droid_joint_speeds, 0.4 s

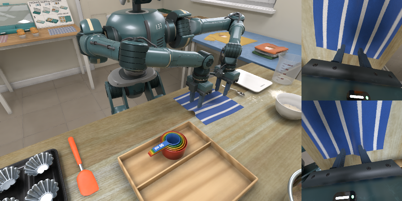R joints 98 -14 -104 85 -81 75 -1, 330 153 40, 1 -1 -100, 99 14 0, 40. L joints 117 84 -127 133 -95 80 146, 308 325 41, 0 -1 -100, -99 -13 0, 40. Torso joints 295. Base. Camera 822 -299 528, -73 33 -60, 42 91 -1

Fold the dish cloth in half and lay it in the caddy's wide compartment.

[-0.10, -0.02, -0.10, -0.03, -0.08, -0.08, 0.01, 0.64, -0.20, -0.05, -0.03, -0.04, -0.15, -0.17, 0.03, 0.64, -0.009, 0.000, 0.000, 0.000]
